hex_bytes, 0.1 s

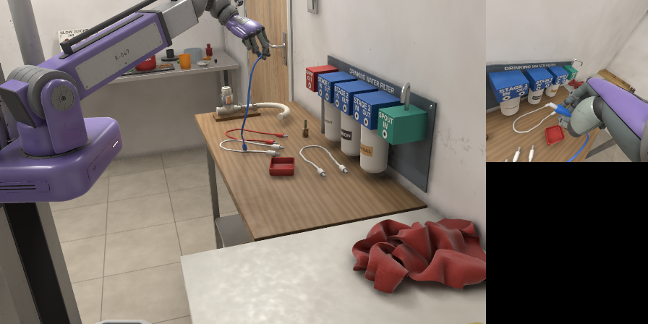R 39 275 1378, 31 95 9, 66 -14 -74, 9, tips 16 37 121, 24 62 122, 6 61 123, -8 29 65, -17 31 57. Base. Camera 1415, -3 41 91, 100 6 0

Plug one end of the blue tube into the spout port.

79E8EB7867C285B8CEFFF800800800800800800800800800800800800800800800800800800
